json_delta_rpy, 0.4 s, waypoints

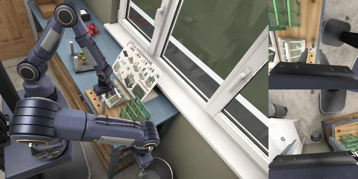R 361 -392 1106, 0 0 -100, 0 100 0, 110. L 386 58 940, 0 0 -100, -99 -15 0, 36. Base. Camera 141 -576 1845, 38 53 -76, 90 -42 16

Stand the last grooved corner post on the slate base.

{"right": {"position": {"x": 0.2, "y": -0.1, "z": -0.1}}, "left": {"position": {"x": 1.1, "y": 0.9, "z": -48.5}}, "base": {"forward": 0.0, "left": 0.1, "turn_left": 0.0}}
